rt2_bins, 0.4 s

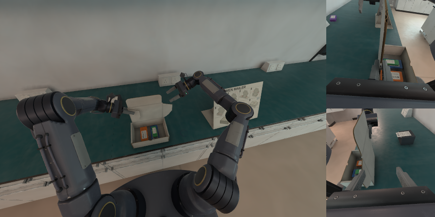R 598 -173 230, -3 85 -53, 100 1 -3, 80. L 536 90 193, -2 -87 -50, -100 1 4, 7. Base. Camera 51 -16 740, 65 -13 -75, -20 -98 0

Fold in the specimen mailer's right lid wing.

0 121 135 102 134 129 128 71 128 128 129 127 127 129 255 128 128 128
